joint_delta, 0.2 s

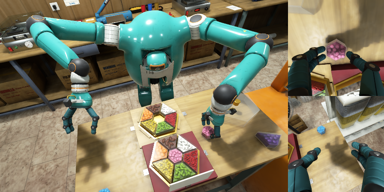R joints 132 92 -121 122 -115 56 -13, 528 -353 194, 63 -14 -76, -21 -98 0, 80, tips 0 -49 146, 12 48 147, -12 48 147. L joints 93 56 -81 90 -86 81 54, 517 183 48, -1 0 -100, 100 2 -1, 53, tips 0 35 146, 12 -35 147, -12 -34 147. Torso joints 467. Camera 858 -94 683, -69 0 -72, 9 99 -9

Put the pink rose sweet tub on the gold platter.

Rt500501500i500500500m500500500 L500500500500500500500483t500493499i500505499m500505499
